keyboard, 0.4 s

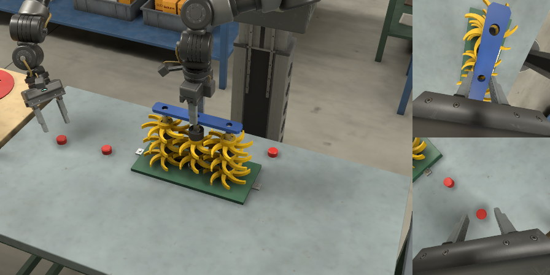R -437 1014 1242, 31 87 -39, -79 0 -62, 57. L -18 883 1122, 0 100 0, 38 0 93, 36. Base. Camera 1932, 1 65 76, 100 -1 0

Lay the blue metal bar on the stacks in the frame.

L> a1 f1 s2 x10
